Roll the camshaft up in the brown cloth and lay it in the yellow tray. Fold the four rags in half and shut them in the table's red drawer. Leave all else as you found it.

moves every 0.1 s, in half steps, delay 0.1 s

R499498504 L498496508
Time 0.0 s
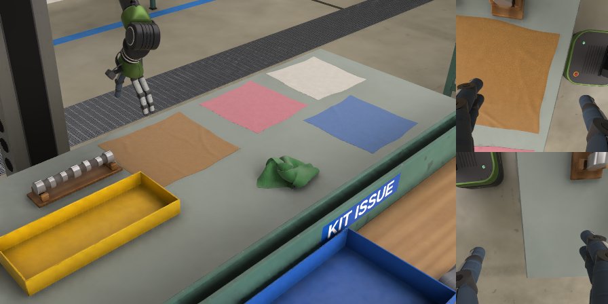C534 R338707545500600500572500430126t500425646i512574647m488574647e325626613 L436707618500600500428500570126t500575645i512426647m488426647e418602671

E509499
E532497
E565495
R501496503 E599492
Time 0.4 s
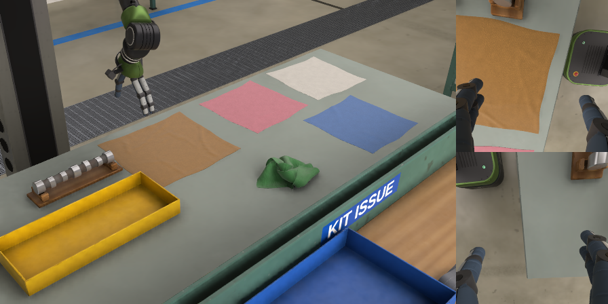C534 R338707545500600500572500430126t500425646i512574647m488574647e325626613 L436707619500600500428500570126t500575645i512426647m488426647e418602671

E626490
E641488
E642488
E630489
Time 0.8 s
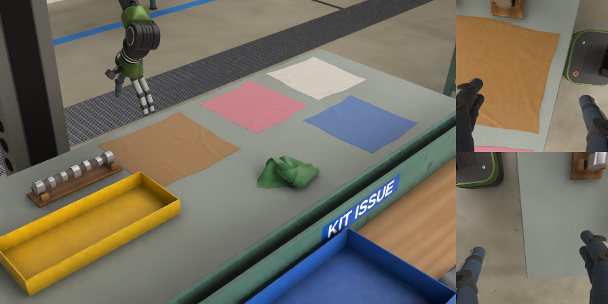C534 R338706545500600500572500430126t500425646i512574647m488574647e325626613 L436707619500600500428500570126t500575645i512426647m488426647e418602671

E604492
E569495
hold
hold
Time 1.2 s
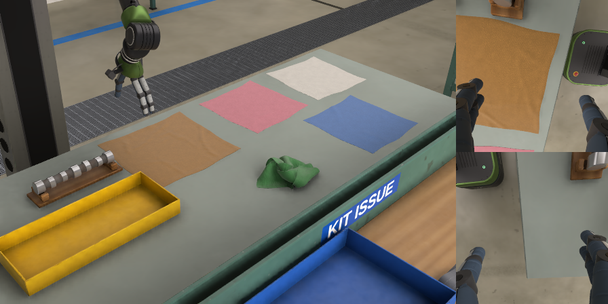C534 R338706545500600500572500430126t500425646i512574647m488574647e325626613 L436707619500600500428500570126t500575645i512426647m488426647e418602671

hold
hold
hold
hold
R519500510497500497500t500501500i500499500m500499500 L507500515497500497500t500498500i500502500m500502500e488552539
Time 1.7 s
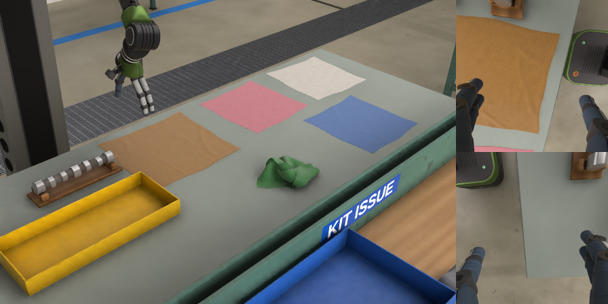C534 R338706545500600500572500430126t500425646i512574647m488574647e325626613 L436707619500600500428500570126t500575645i512426647m488426647e418602671

R539502518495500495500t500510500i500490500m500490500 L514502528495500495500t500490500i500510500m500510500e475592573
R557504526492500493500t500512500i500488500m500488500 L519504541492502493500t500488500i500512500m500512500
R571504533490502492500t500511499i500489499m500489499 L525504548490502492500t500489500i500511500m500511500
R584504537487502489500t500510499i500490499m500490499 L532508552487502489500t500489500i500511500m500511500
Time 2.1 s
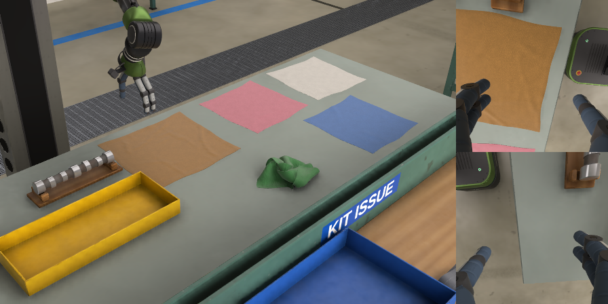C534 R344707548503600497572496430110t500435646i512563647m488563647e326628615 L439708622502600498429503570111t500565646i512437647m488437647e415614681

R597506540487502487500t500511500i500489500m500489500 L535512556487502487500t500489500i500511500m500511500
R603510541487502487500t500512500i500488500m500488500 L538514559485502487500t500489500i500511500m500511500
R606510542487502487500t500512500i500488500m500488500 L540512561487502487500t500489500i500511500m500511500
R606510542487502487500t500505500i500496500m500496500 L540514561487502487500t500489500i500511500m500511500
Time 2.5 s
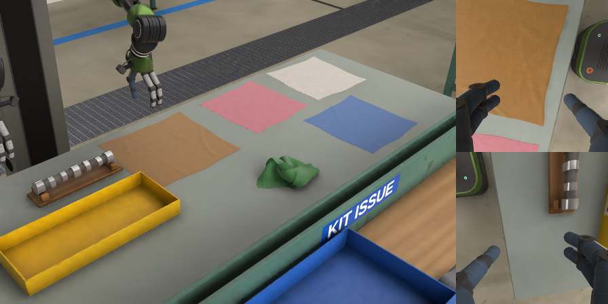C534 R360709553509599490570486430084t500449646i512550647m488550647e329631621 L445710631509599490430514570085t500552646i512450647m488450647e411626695

R606508544486502485500t500517499i500487500m500487500 L540514561486502485500t500489500i500511500m500511500
R606508542486500485500t500504500i500497500m500497500 L538514561486502485500t500489500i500512500m500512500
R604508544486500485500t500516498i500487499m500487499 L538514561484502485500t500489500i500512500m500512500
R604508542486502485500t500495500i500502500m500502500 L538514561487502487500t500495499i500504499m500504499
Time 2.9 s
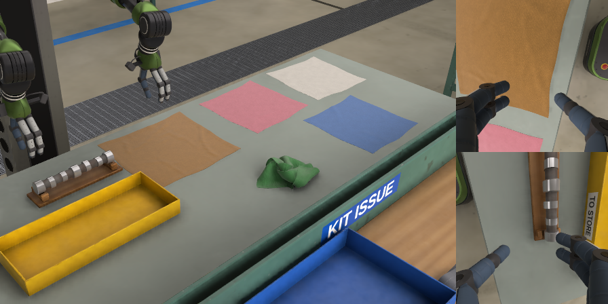C534 R378710560517597482568476431063t500460645i512541647m488541647e332632627 L452712640517597482432525569058t500538646i512463647m488463647e408633707

R606508542486502485500 L540514561487502487500t500483496i500513498m500513498
R606510542486502485500i500506500m500506500 L540514561487502487500t500496499i500503499m500503499
R585508534i500503500m500503500 L531512548489502488500t500486497i500512498m500512498
R550504522494500493500 L519506531t500505502i500497501m500497501
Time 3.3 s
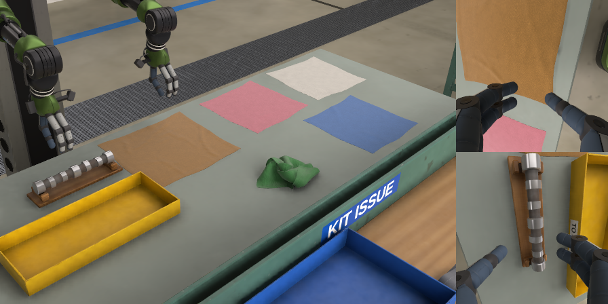C534 R396712566524594474565465433068t500457645i512542647m488542647e337632630 L459714650524594474435535568037t500527644i512473646m488473646e404637717

hold
hold
R498498500
hold
